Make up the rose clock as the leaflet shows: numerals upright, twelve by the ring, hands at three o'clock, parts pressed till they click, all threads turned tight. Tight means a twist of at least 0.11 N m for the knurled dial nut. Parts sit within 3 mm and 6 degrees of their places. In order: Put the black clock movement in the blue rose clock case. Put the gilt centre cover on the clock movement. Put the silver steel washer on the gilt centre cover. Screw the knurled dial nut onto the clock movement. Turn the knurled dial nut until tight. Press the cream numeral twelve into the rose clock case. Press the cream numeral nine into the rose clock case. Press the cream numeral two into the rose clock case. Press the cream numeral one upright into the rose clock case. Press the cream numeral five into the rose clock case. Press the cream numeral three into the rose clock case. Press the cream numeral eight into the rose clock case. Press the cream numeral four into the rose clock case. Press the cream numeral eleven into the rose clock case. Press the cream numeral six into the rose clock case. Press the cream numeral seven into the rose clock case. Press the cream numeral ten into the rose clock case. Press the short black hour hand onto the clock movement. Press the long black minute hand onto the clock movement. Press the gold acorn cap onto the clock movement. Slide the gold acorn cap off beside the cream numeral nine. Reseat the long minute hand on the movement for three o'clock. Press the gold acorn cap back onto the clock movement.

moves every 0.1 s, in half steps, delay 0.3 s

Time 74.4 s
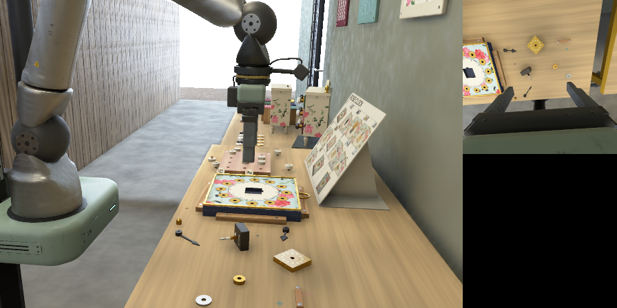C516 R507554444500600500491500400110e425464464

hold
B500505500
B500518500
B500534500
B500545500
B500549500
B500545500
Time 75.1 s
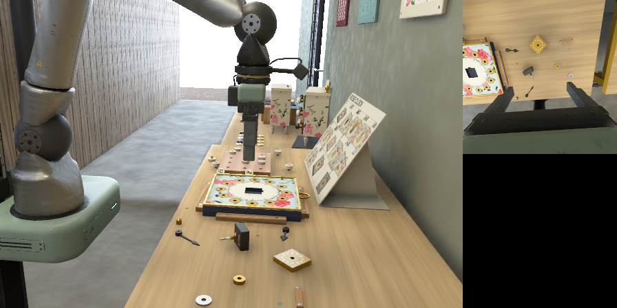C516 R508554448500600500491500400110e425464467

B500535500
B500517500
hold
hold
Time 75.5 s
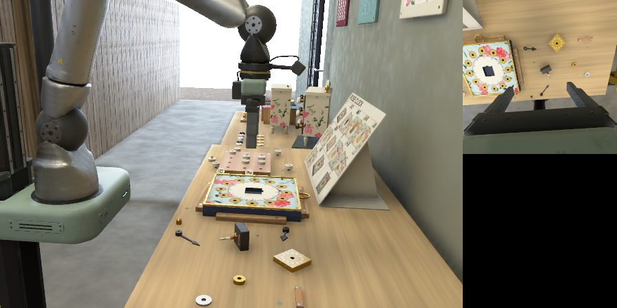C516 R510554469500600500491500400110e427464487

hold
hold
hold
R500502500
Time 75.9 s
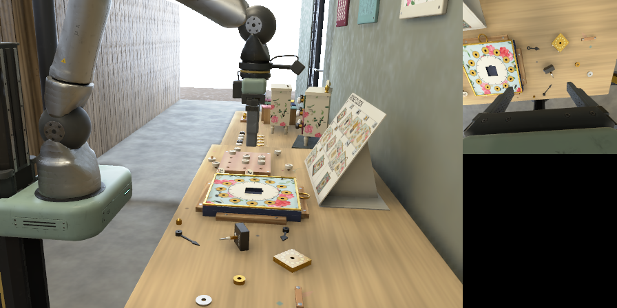C516 R510554471500600500491500400110e427464491

R500512500e500512500
R500528500e500528500
R500540500e500540500
R500542500e500542500
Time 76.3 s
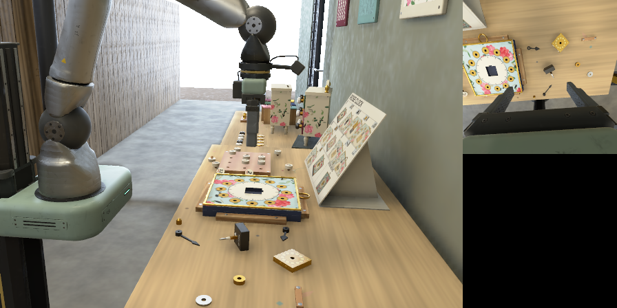C516 R510554471500600500491500400110e427464491

R500538500e498542500
R500526500e498530500
hold
hold
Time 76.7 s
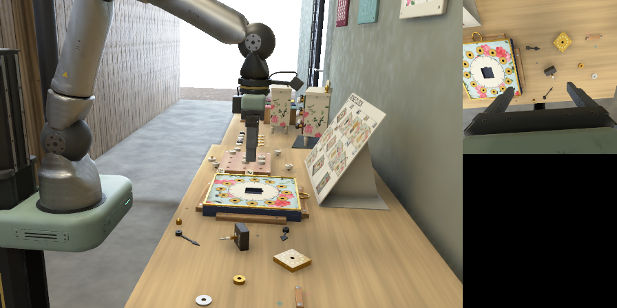C516 R510563471500600500491500400110e428472491

R500500500
hold
hold
R500498500503498492500
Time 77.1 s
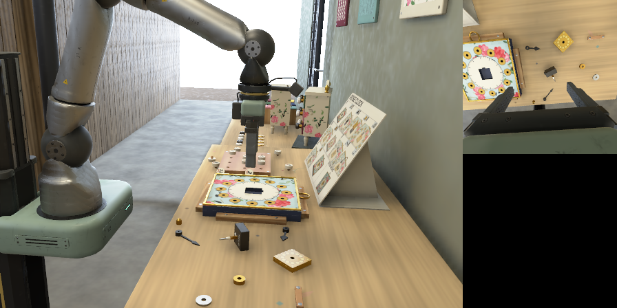C516 R510565471500600500491500400110e427476491

R498496498507494483491
R493494493515488467500
R489494489522482454476
R482498480522482448500
R478506472518484447500
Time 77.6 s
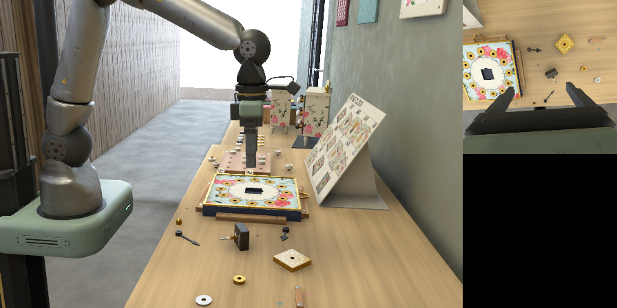C516 R510565471506600503493503400101e424475491

R476518470516484449471
R473534466514486453500
R471548463512488455484
R475566466509490461500
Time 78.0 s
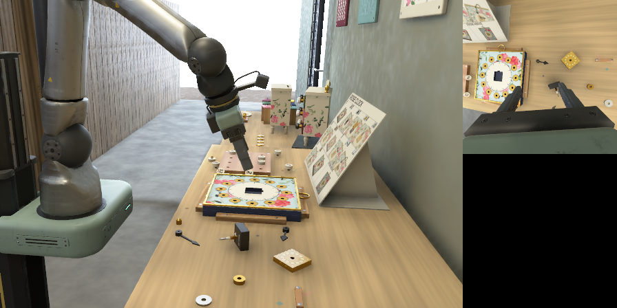C516 R506565467540589520510518402077e410472491

R478588470507492468496
R486598479504494478500
R491592485501498486500
R495572494
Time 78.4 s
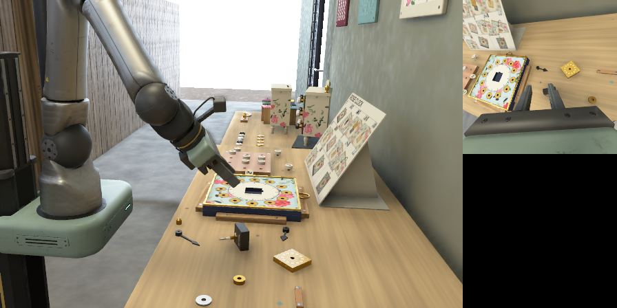C516 R500575459565569533525521406032e414473485

R498548498
R498524502
R500508502
hold
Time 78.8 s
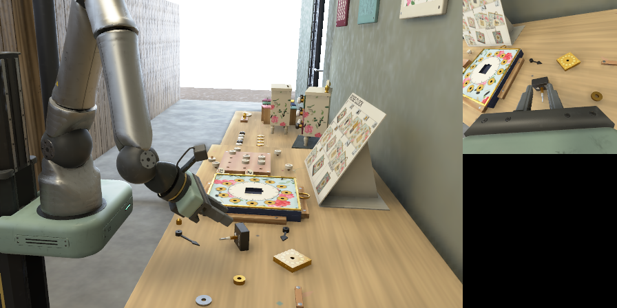C516 R497595456571561536530520407028e432480472

hold
hold
R500500500
hold
hold
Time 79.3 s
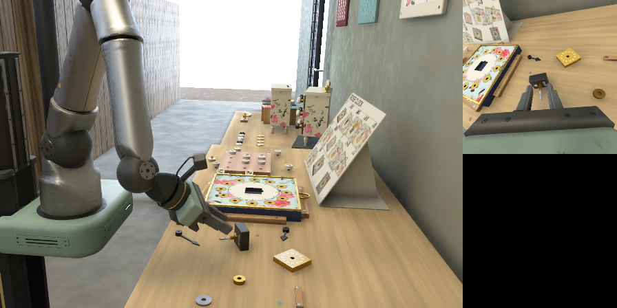C516 R497598456571561535530520407028e435482470

R503508506490500495500
R509520511479500492500
R515532513475500492500
R517540513477502492500
R515540509486502497500
R511530507
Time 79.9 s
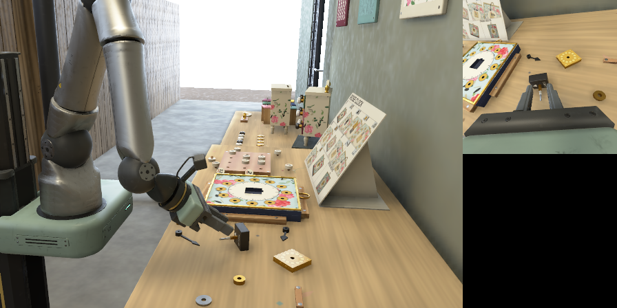C516 R498600457573561531530512405028e436482471

R508516503
hold
hold
R500498500500500500472
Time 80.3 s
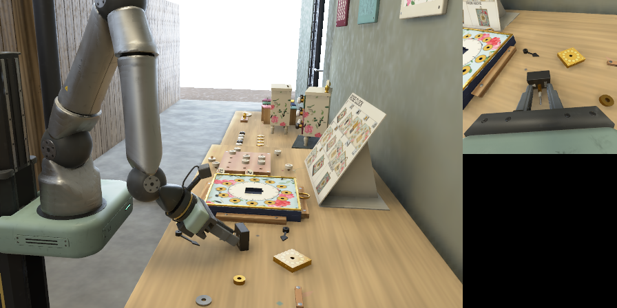C516 R501608459575562523530500404028e443486470

R500500500
hold
hold
hold
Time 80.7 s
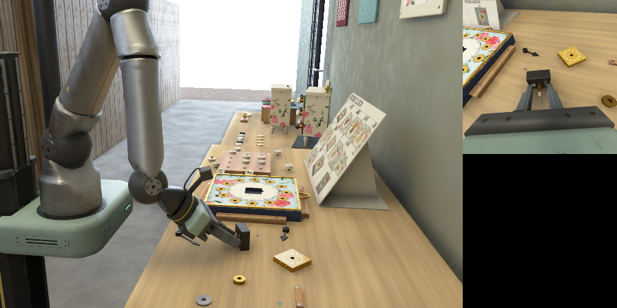C516 R502609459575562524530500404027e444486469

hold
R500486502
R499470506504502502500
R504450528521512516500
R512440551538522529500
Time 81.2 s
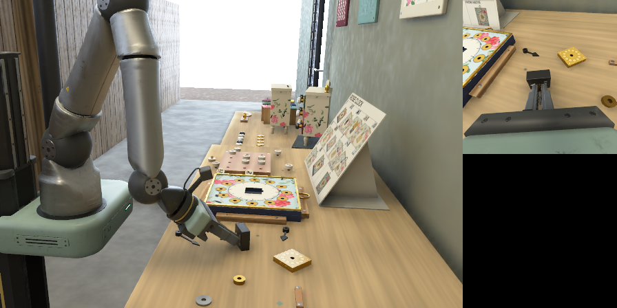C516 R502608459575562524530500404006e444486469

R515446565545528536500
R514462569547532538500
R514472569547534540500
R514480569544536544500
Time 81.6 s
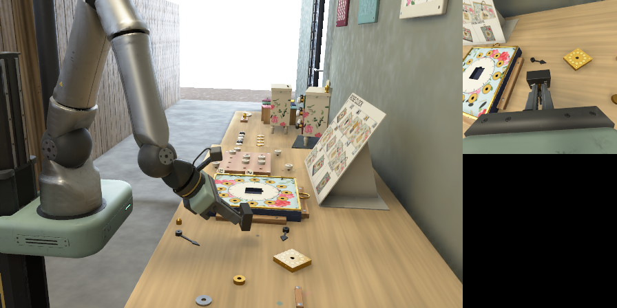C516 R503597467568568528517522404006e433479477

R516484570544538544500
R516488572542538546500
R514488573542540550500
R516490578540544553500
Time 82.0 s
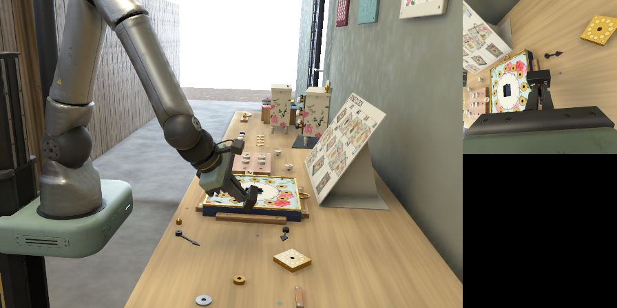C516 R507592482554576536481553417006e426475485

R515494580537546557500
R517496582535548559500
R519498586535550563500
R519502588533550567500
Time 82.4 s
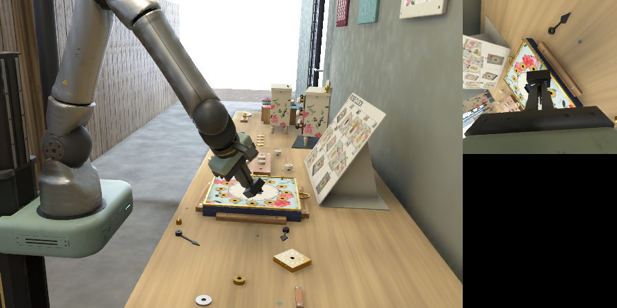C516 R510589499536581546437558448006e428476489

R517508582527548564500
R514510569519542556500
R510512549513528539500
R506512529508516523500
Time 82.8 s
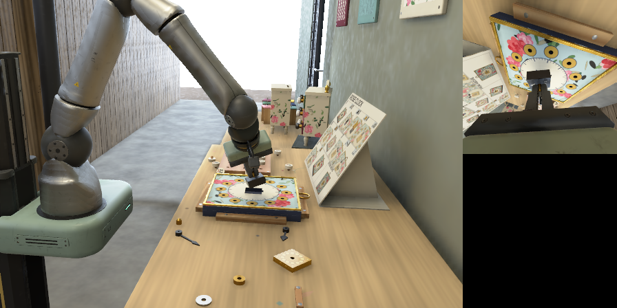C516 R514590518515581557404526489006e438479493

R501506510503508510500
hold
R500500500
hold
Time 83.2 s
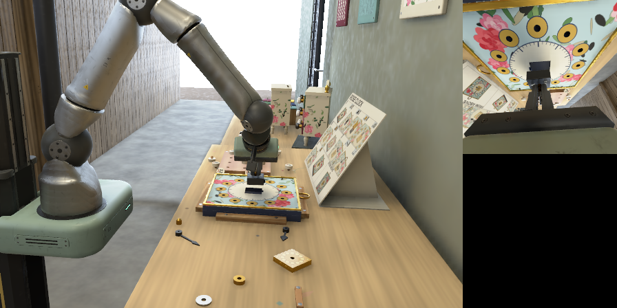C516 R516592527505579561400500508006e447484497

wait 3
R498510502499500494500
R496522504497502492500
R496528504497502492500
R498526502497500494500
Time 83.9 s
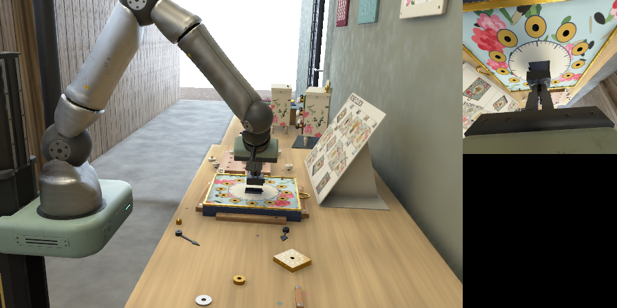C516 R516592527506579561400500509006e447484497

R498518500
R500508502
R498502504
R496500506
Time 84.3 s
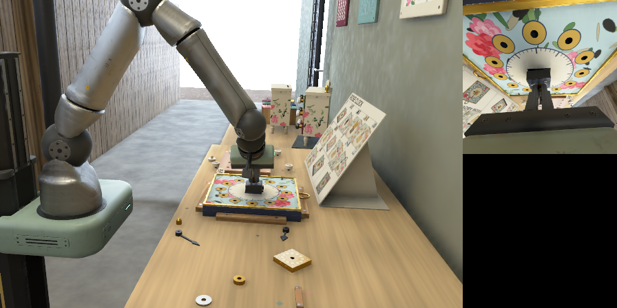C516 R515598528510580559401506509006e448484497

hold
R500500502502500500500
R500502500506500504500
R502506498509500507500
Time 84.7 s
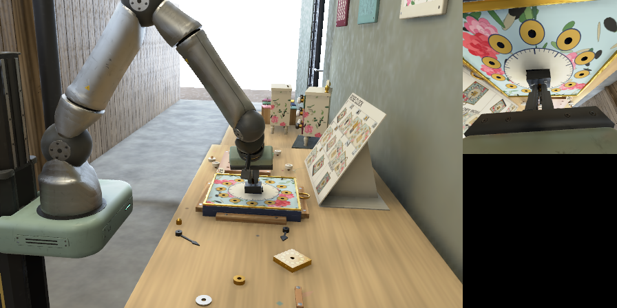C516 R515599529511580559401506509006e448485497

R502508496509500507500
R502510498507500507500
hold
hold
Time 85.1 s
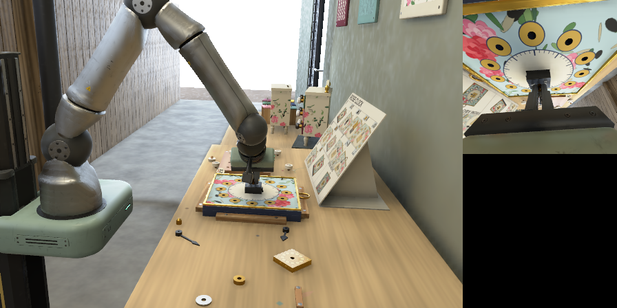C516 R515599528508577563400503509006e450486496

R500494500
R502478498
R502464494
R503464488
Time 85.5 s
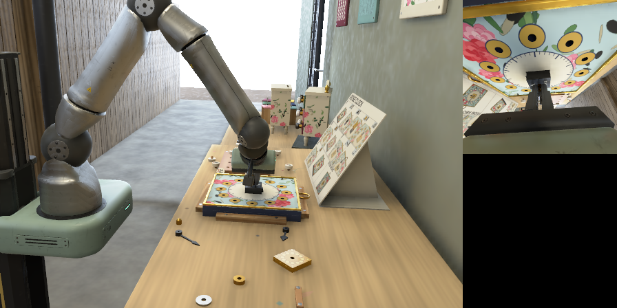C516 R515599528507576565400501509006e452487495

R503478492
hold
hold
R500500500
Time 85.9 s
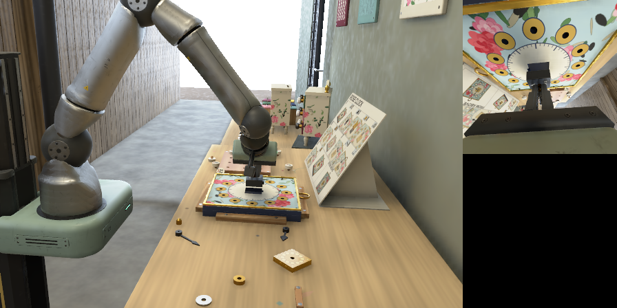C516 R515592527506576565400500509006e448485495

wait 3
R500510504494500496500
R499522506491502493500
R497528508493502493500
R498528504495500494500
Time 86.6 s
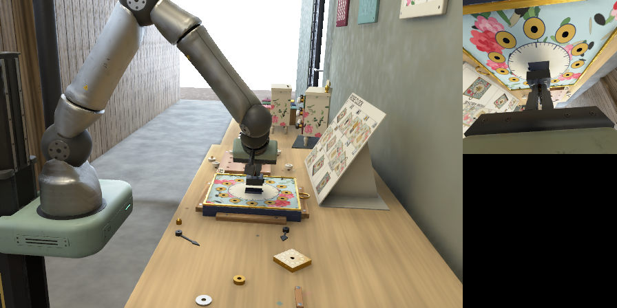C516 R516592527507576564400501509006e448484495

R500518502
R500508502
R498504504
R494502505
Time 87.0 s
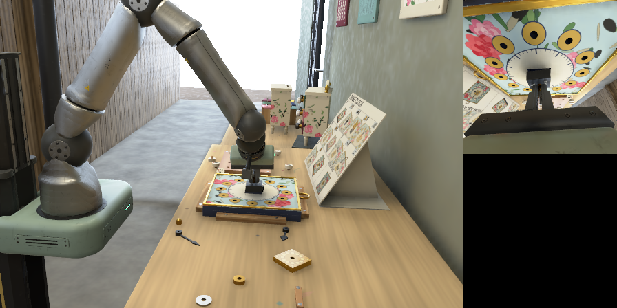C516 R515598528511579560401506510006e448485497

hold
hold
R500500500506500504500e510506505
R500502498509500509500
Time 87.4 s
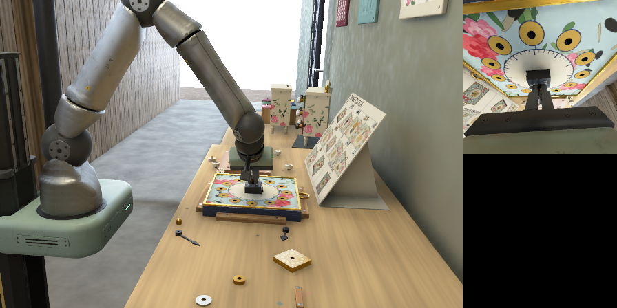C516 R515599529511579560401506510006e448485497

R502508498509500509500
R502510498505500506500
R502510498502500504500
hold
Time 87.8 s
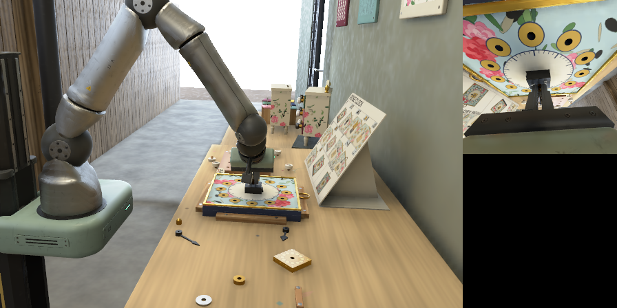C516 R515599528508577563401502510006e450486497

hold
R502496500
R502480498
R502464494
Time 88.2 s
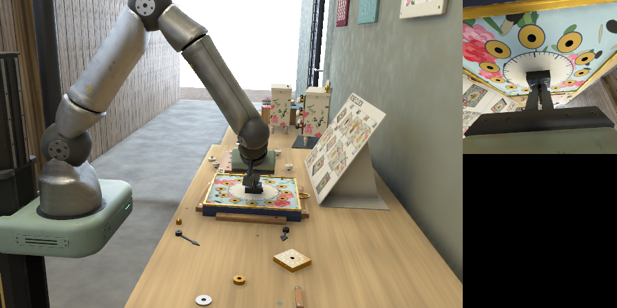C516 R515599528507575566400500510006e452487496

R503462488
R503476492
hold
hold
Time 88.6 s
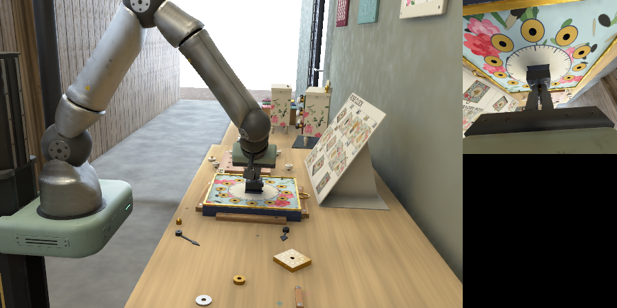C516 R515594527506576565401500510006e449485496

hold
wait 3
R500512504504500494500
R497524508509500491500
R498528506509502491500
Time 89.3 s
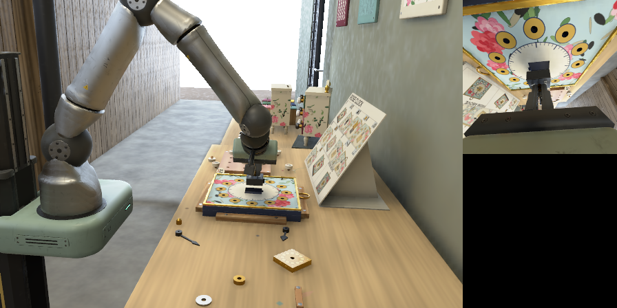C516 R516592527506576565401500510006e448484496

R498524504507502493500
R500516504
R500510502
R496504496
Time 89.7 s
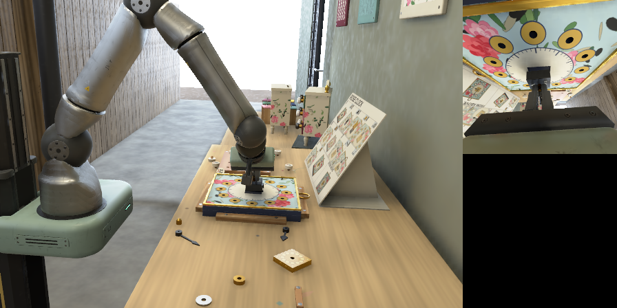C516 R515597528511572569401505511006e450486495

R495502494
R496500496
R498500500500500502500
R500502500496500506500
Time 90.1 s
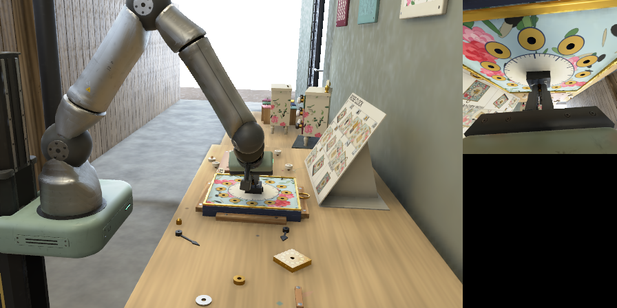C516 R515599528512571569401506511006e451487494

R500504500491500509500
R502508502491500509500
R502510502495500508500
hold
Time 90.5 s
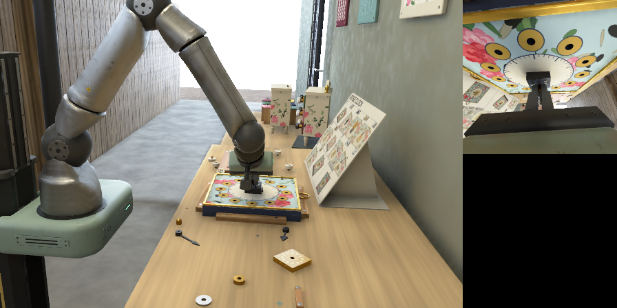C516 R515599528510573568401504511006e451487494

hold
hold
R502502502
R502506502
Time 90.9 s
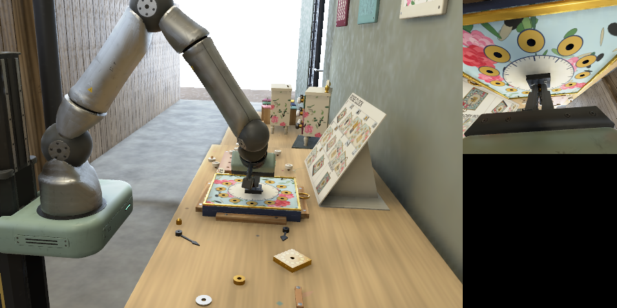C516 R515601528507575565401500511006e453487496

R500512502
R500516504
R501522506
R501530508
R501530508
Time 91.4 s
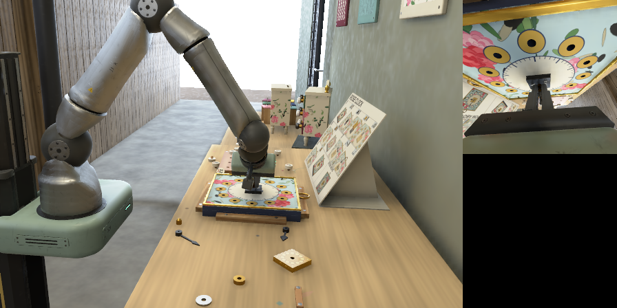C516 R515601528507575565401500511006e453488496

hold
R500518504
R500510502
R500508502
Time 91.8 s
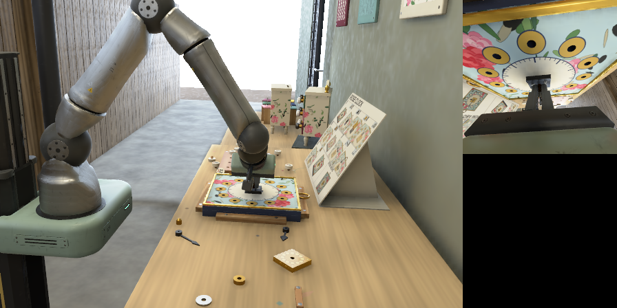C516 R515602528507575566401500511006e454488496

R500506502
hold
hold
R500502500
R500498500
R500496500
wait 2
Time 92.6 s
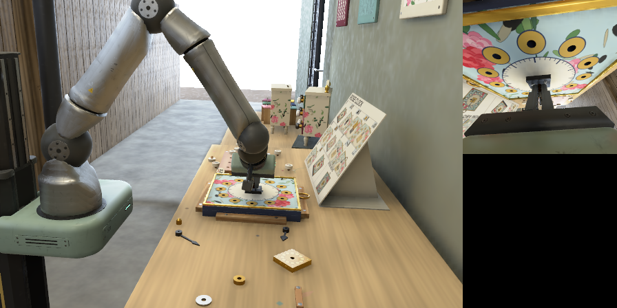C516 R515602528507575566401500511006e454488496

hold
hold
R500496498498500500516
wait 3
R500496500
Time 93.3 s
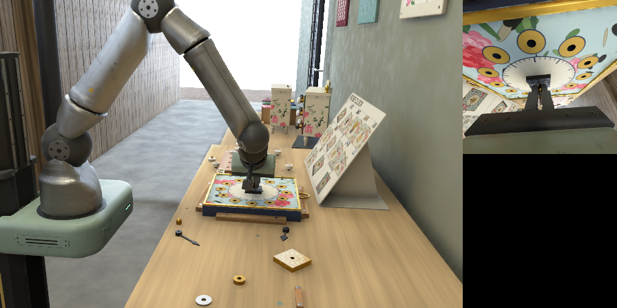C516 R515601528507575565401500511021e453488496

R500482500
R500466500
R498452500
R501452488496498500503
